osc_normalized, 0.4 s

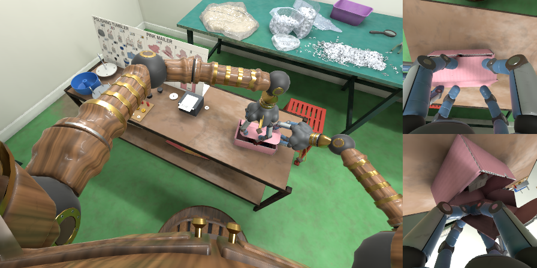R 626 -292 103, 49 65 -57, 15 59 80, 10, tips 0 -9 176, 11 1 174, -3 20 172, -19 1 176. L 586 -180 164, 1 0 -100, -55 84 -1, 76, tips 0 48 179, 48 0 179, 0 -48 179, -48 0 179. Base. Camera 104 6 857, 51 8 -85, 14 -99 0

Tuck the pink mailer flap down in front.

[-0.010, -0.002, 0.006, -0.035, -0.022, 0.060, 0.88, 0.019, -0.090, 0.051, 0.085, 0.005, 0.042, -0.087, 0.041, 0.016, -0.055, 0.033, 0.023, 0.000, 0.000, 0.000, 0.000, 0.000, 0.000, 0.23, 0.000, 0.000, 0.000, 0.000, 0.000, 0.000, 0.000, 0.000, 0.000, 0.000, 0.000, 0.000, 0.000, 0.000, 0.000]
